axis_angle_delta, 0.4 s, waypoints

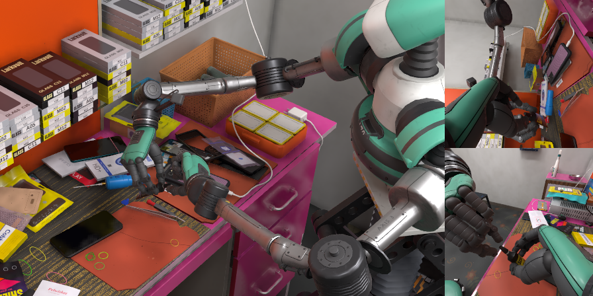R 535 -112 144, -37 42 -83, 67 74 8, 18, tips 15 31 124, 24 63 126, 6 64 125, -10 43 56, -22 42 51. L 497 -84 179, 56 -52 -64, 46 84 -28, 11, tips 15 -28 124, 15 -65 125, 7 -43 74, -10 -40 66, -21 -39 60. Camera 660 1196 1240, -16 -79 -60, -99 14 8

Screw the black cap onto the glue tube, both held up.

right position: 0.0 0.0 0.0; gripper: 0.3; thumb: 0.0 1.2 -0.3; index: -0.1 -0.7 -0.2; middle: 0.0 -0.7 -0.2; ring: 0.0 -0.1 0.1; little: 0.0 0.0 0.0
left position: 0.8 -0.8 -1.0; rotation: -0.65 0.43 0.62 3.2; gripper: 1.1; thumb: 0.0 0.0 0.1; index: 0.0 0.0 0.0; middle: 0.0 0.0 0.0; ring: 0.0 0.0 0.0; little: 0.0 0.0 -0.1
